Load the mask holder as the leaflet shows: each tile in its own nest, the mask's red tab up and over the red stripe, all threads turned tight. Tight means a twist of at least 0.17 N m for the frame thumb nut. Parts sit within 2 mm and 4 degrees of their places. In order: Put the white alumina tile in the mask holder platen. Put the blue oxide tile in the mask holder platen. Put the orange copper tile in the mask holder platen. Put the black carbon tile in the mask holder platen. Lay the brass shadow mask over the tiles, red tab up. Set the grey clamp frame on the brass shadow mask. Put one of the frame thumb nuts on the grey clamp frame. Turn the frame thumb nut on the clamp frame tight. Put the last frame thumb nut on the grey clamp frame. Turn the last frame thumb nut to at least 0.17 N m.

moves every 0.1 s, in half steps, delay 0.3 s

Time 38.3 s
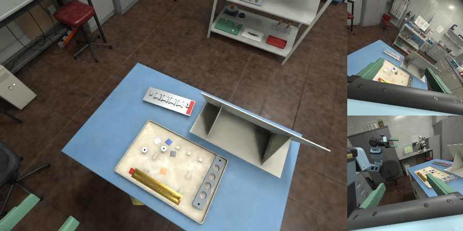C562 R554625175423507563564505577110e610655073 L446593253542529586588463469110e385643196

hold
B500501499
B501504498
B502508496
B503513495
B504517493
B505520491
B506524488
B507527487
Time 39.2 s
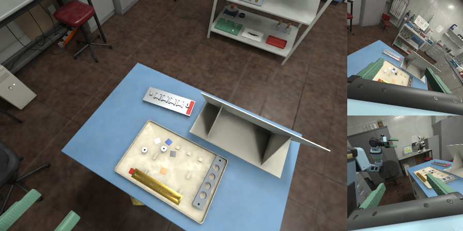C562 R552625177424507564564505576110e607655075 L446593256543529585587464468110e383643202

B507529486
B508531485
B508534484
B509536484
B509537483
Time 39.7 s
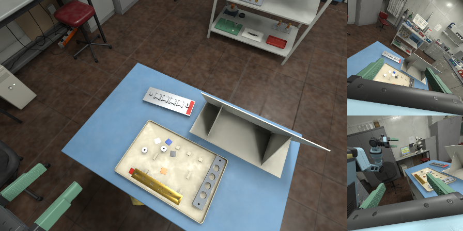C562 R547625186427507568568505573110e596655081 L444593270547529583586463464110e379643219

B509538482
B509538482
B510538482
B510537483
B509536483
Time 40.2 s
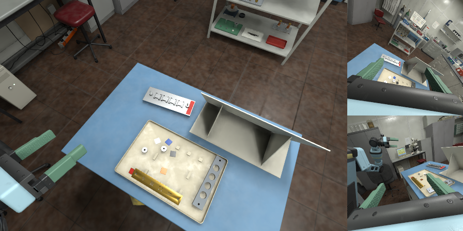C562 R540625198431507572573505569110e582655091 L443593288553529580583464458110e375643242

B508534484
B508533485
B508530486
B507527487
B506524488
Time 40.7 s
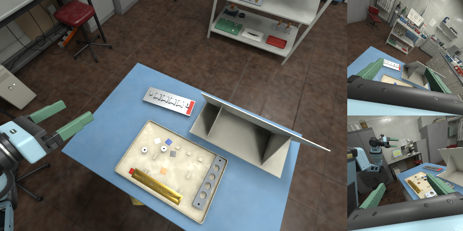C562 R534625210436507577577505564110e570655100 L443593307558529576580463453110e372643265

B505521490
B504518492
B503514494
B502510496
B501505497
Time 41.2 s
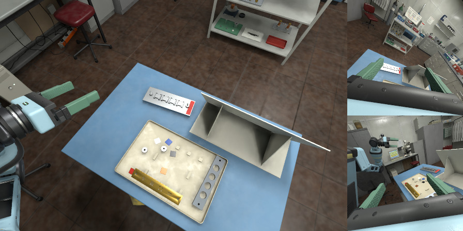C562 R531625219440507579580505560110e562655107 L444593319561529574578463449110e372643279

hold
B501500500
B501502500
B501503499
B500504498
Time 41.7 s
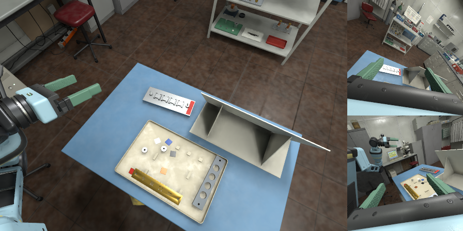C562 R530625221441507580580505559110e560655109 L445593323562529573578463448110e372643282

B501504498
B501505498
B501506497
B502507497
B502507497
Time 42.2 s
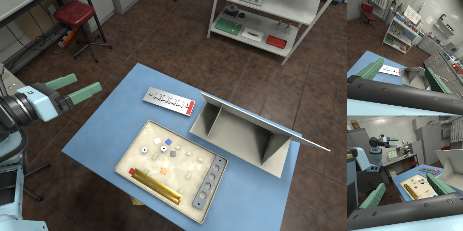C562 R530625222441507580581504559110e559655110 L445593324562528573577463448110e371643285

B502508496
B502509496
B502509496
B502509496
B502510495
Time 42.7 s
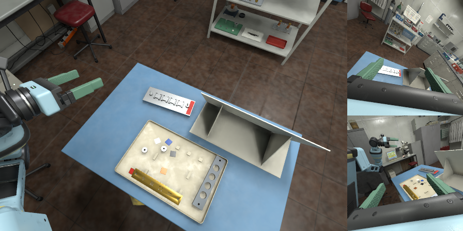C562 R529625225442507581581505558110e557655112 L445593328563529572577464447110e371643290

B503510495
B503510495
B502510495
B502511495
B502511495
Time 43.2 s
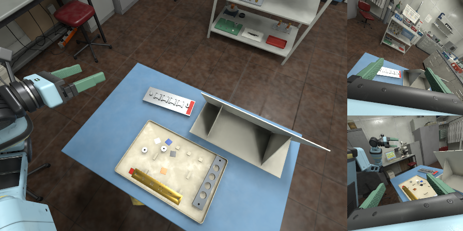C562 R528625228443507582582505556110e554655115 L446593333565529571576463446110e371643296

B503510495
B503510495
B502510496
B502510496
B502509496
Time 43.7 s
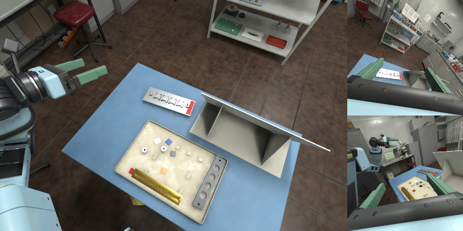C562 R526625232445507583583505555110e550655118 L447593338566529570575463444110e372643303

B502508496
B502508496
B502507496
B502507497
B501506497
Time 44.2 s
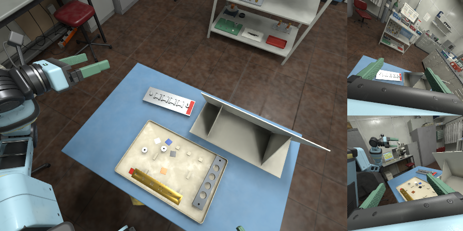C562 R525625235446507584584505554110e547655121 L447593343567529569574463443110e372643308

B501505498
B501504498
B501504498
hold
B500502499
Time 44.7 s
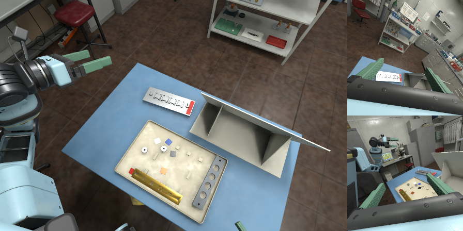C562 R525625238447507585585505553110e546655123 L448593346568529568573463442110e372643312

hold
hold
hold
hold
hold
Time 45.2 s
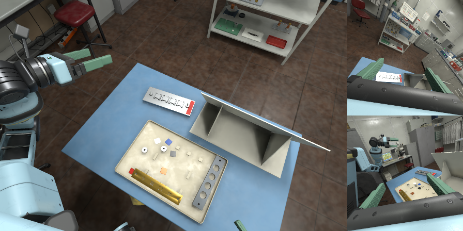C562 R524625238448507585585505552110e545655123 L448593346568529568573463442110e372643313

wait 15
L500498502500500498500
L502494506498498494500
L506490514498496488500
L507484520497494484500
L509478526495492478500
L511472530497490472500e518504507
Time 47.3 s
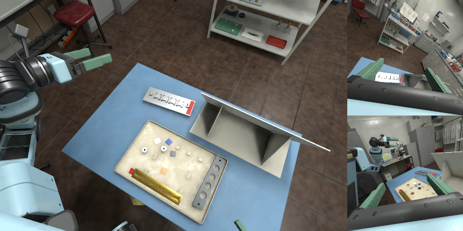C562 R525625238448507585585505552110e545655123 L448592347568527568572461443110e372643313

L513468536495490468500e522508509
L513464540495490464500e524506509
L513460544495488460500e526506511
L514458547495488456500e526506511
L516454547498490454500
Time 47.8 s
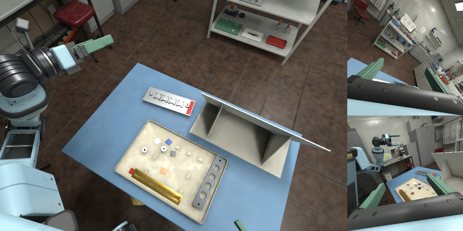C562 R525625238448507585585505552110e545655123 L452585356567513573564441451110e377644315

L518452547500492452500
L521450545500494450500
L523448541504496450500e534502513
L527446537506500450500e534498513
L533444529510504450500e538498513
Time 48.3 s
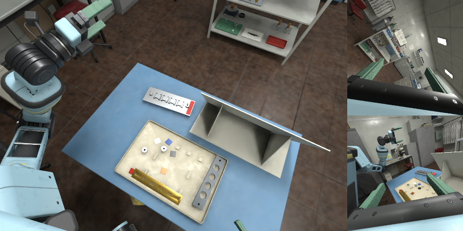C562 R525625238448507585585505552110e545655123 L456572369561488578538417458110e385645319

L539446519514508452500e542498513
L550446510515514456500e544494515
L558448498517520463500e544490515
L566450486521524469500e544486515
L579456473523528475500e544482515
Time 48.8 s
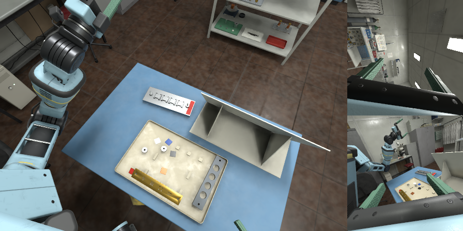C562 R525625238448507585585505552110e545656123 L466557376551457574496413451110e395643323

L589464459525534483500e544482513
L602472447528538491500e544480513
L610486438530538501500e542476513
L619500426530538513500e540472511
L621514420531536525500e540468511
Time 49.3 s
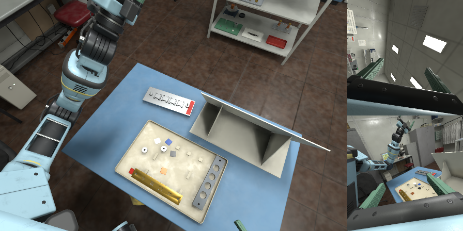C562 R525625238448507585585504552110e545656123 L487545369555431548462429441110e408638327

L621532418535532533500e538470509
L619552420539528541500e536466509
L615568426540522549500e534462509
L604580435542516553500e532464507
L592592447542510555500e532464505
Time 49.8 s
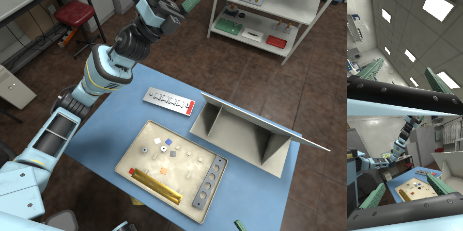C562 R525625238448507585585505552110e545655123 L520549348577437505454439435110e419631330

L577598463542506555500e528464503
L563600480540502553500e526464503
L548600494538498553500e524464503
L536596507536494553500e522466501
L521584519532490549500e520468501
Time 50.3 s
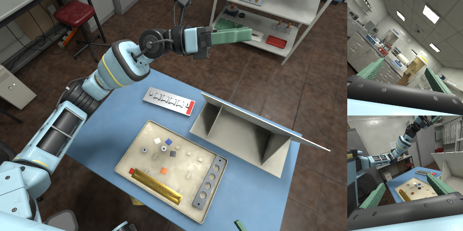C562 R525625238448507585585504552110e545655123 L545572334597485480475450417110e428621331

L511576528531490545500e518472499
L503566534527488543500
L495554538525486539500
L491548538521486535500
L487536536519488529500
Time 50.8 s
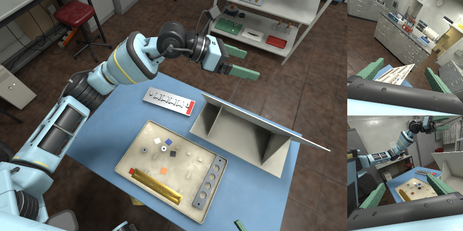C562 R525624238448507585585504552110e545655123 L551596338593534490500473404110e433613331

L487528534515488525500
L485522530513490520500
L487514524509492516500
L491510518508492512500
L496506510
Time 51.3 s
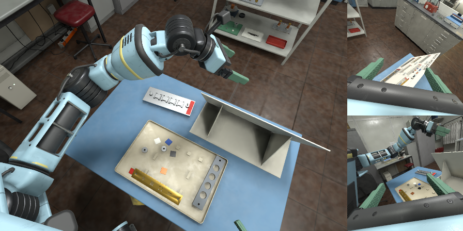C562 R525625238448507585585505552110e545655123 L548606348580559510517494402110e435607330

L498502502502498502500
hold
hold
hold
L486502494
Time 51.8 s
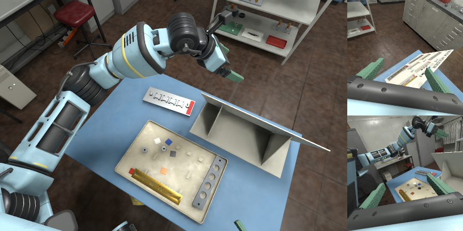C562 R525625238448507585585505552110e545655123 L546608352575564517522500402110e436606330

L466506485500498502500
L439510472498496504500
L417514459498494506460
L407522457498490506460
L403532455498490508460
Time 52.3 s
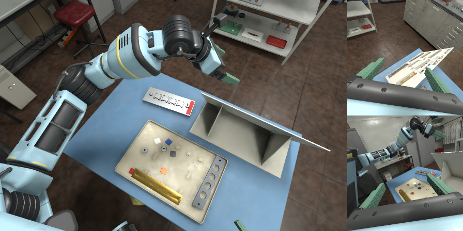C562 R525625238448507585585505552110e545655123 L539610348574565517523500403110e429607332

L407544455498490508460
L413554457498490508468
L421568461498490508500
L429578466498492508500
L439588470498494506500
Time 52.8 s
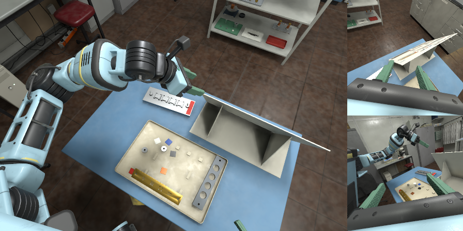C562 R525625238447507585585505552110e545655123 L514619337568569524532500405044e405610333

L445594474498494506500
L451598476498496504500
L455600478498496504500
L461600483498496504500
L464596485
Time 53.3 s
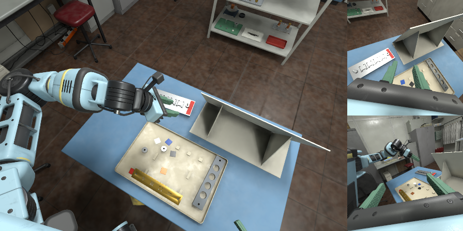C562 R525625238448507585585505552110e545655123 L498643329563573526538500408041e387612329

L470592485
L474588487500498500500
L476586489
L478580491500500502500
L484564493
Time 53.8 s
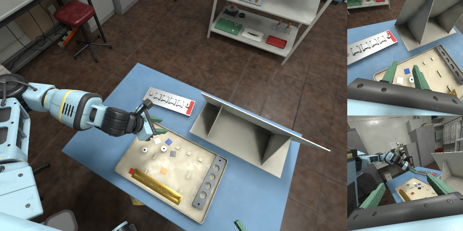C562 R525625238448507585585505552110e545655123 L489669324562574527541500409041e380614327

L490546496
L494528498
L498514498
hold
hold
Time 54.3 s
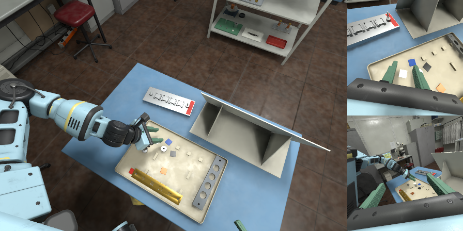C562 R525625238448507585585505552110e545655123 L485685323561574527540500409041e380618326

hold
L498504498
L496512496
L494522494e504502502
L496528496e508506502
L498528498e508512500
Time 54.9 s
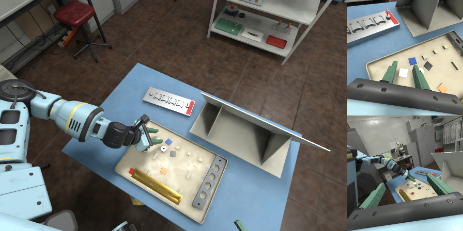C562 R525625238448507585585505552110e545655123 L484687322561574527541500409041e380619326

L498530498e506512500
L500522500
L500514500
hold
hold
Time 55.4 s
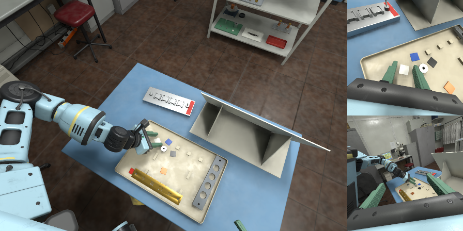C562 R525625238448507585585504552110e545655123 L484694321561574527540500409041e382621326

hold
L498506500500500502460
hold
hold
hold
hold
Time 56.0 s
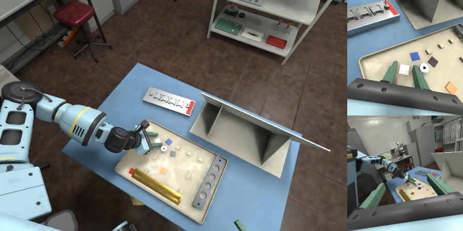C562 R525625238448507585585505552110e545655123 L484694321561574527540501408025e382621326

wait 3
L500496504
L500484504
L510460508500504500500
L520442515500508498500
L535434525500514498500
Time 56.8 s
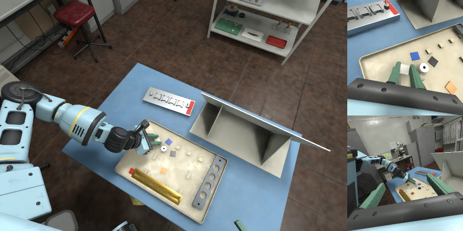C562 R525625238448507585585505552110e545655123 L484693322561575527541501409024e382620326

L547438538500522500500
L554454546500528500500
L554470550500534500500
L548482554500536500500
L542490555500536498500
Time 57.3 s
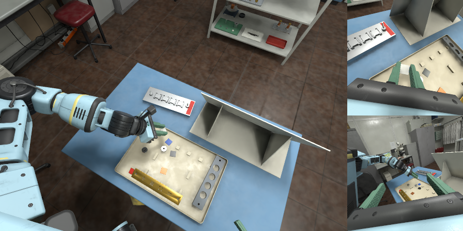C562 R525625238448507585585505552110e545655123 L494678330564575517525501403024e383617327

L534496557500536498500
L530500559500536500500e548506512
L526504563502536500500e554514510
L522510569502536500500
L516520571500532500500
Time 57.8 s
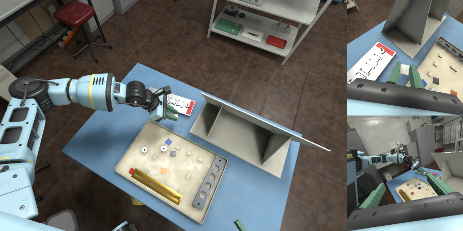C562 R525625238448507585585505552110e545655123 L505676345566575494491500400024e394619330

L514522572500526498500
L508524562502518500500
L503524544502510500500
L501518526
L500512512
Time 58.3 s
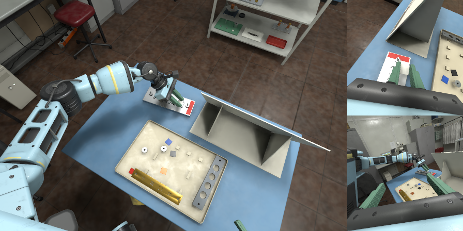C562 R525625238448507585585505552110e545655123 L509680363562574476464499407024e413626331

L500506504
hold
hold
L500502500
L500508500
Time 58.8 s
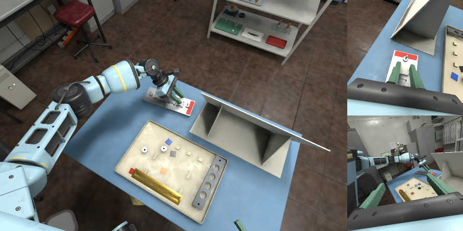C562 R525625238448507585585505552110e545655123 L510683366562575476463500407024e417628330

L500514498
L502520498
L502524498500502500500
L500520498
L500512500
hold
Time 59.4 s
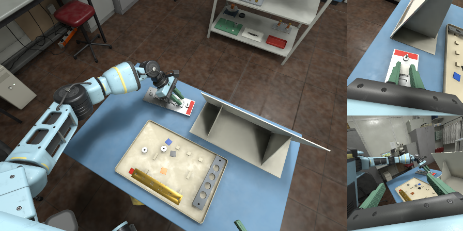C562 R525625238448507585585505552110e545655123 L510686366562575475463500407024e419630330

L498504500
hold
hold
L498502502500500502513
hold
